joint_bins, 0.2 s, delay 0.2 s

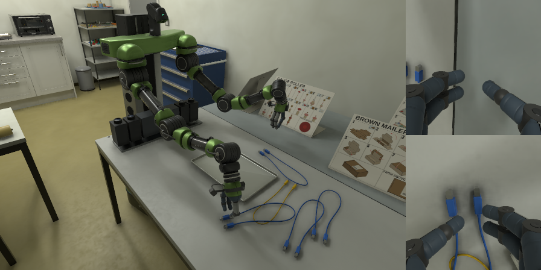R joints 13 61 44 -16 -68 -156, 810 -421 770, 0 0 -100, -81 59 0, 21, tips 0 -20 145, 12 19 147, -12 19 147. L joints 1 52 73 -31 -109 -118, 729 261 823, 3 -16 -99, 25 96 -14, 22, tips 0 20 146, 12 -19 146, -12 -19 147. Torso joints 352. Base. Camera 1077 -998 1479, -49 70 -51, 81 59 3

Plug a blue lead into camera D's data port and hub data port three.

127 123 130 127 131 127 43 128 128 128 128 128 128 128 128 128 128 128 128 128 128 128 43 128 128 128 128 128 128 128 128 128 128 128 128 128
